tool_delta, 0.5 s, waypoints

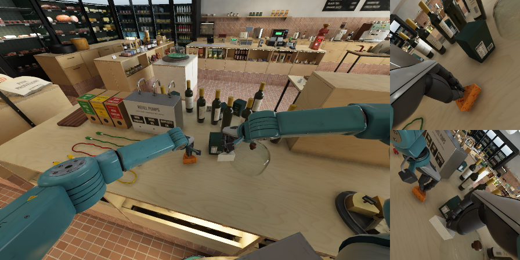R 133 408 357, 0 100 0, -27 0 96, 3, tips 15 36 124, 22 53 125, 4 54 125. L -29 529 432, 0 100 -1, -22 0 -97, 3, tips 15 -37 125, 22 -55 126, 4 -56 125. Base. Camera 600, 0 65 76, 100 0 0

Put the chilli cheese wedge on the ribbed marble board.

R500500500500500500497t502513496i499491496m501495497 L500500472500500500497t502483494i499512496m500504498 B500500500
